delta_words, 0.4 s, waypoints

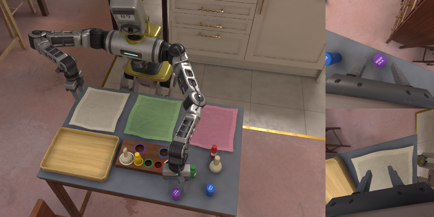R -469 1184 1077, 0 100 0, 22 0 98, 46. L 21 1236 570, -2 94 -34, -100 0 6, 66. Base. Camera 1300, -2 77 63, 100 3 0

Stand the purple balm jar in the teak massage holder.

L left 1 down 29 near 9 tipaway 0 B500500500
